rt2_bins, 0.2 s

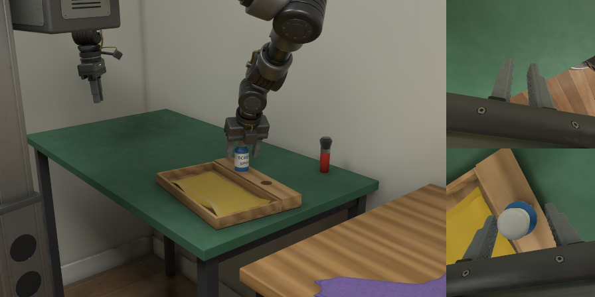R 480 -235 80, 25 36 -90, 81 -58 0, 63. L 403 296 177, 5 -7 -100, -82 -57 0, 20. Base. Camera -605 -1078 553, 73 61 -32, 64 -77 -1

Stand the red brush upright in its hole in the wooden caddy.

0 120 116 150 128 128 127 109 128 128 128 128 128 128 209 128 128 128
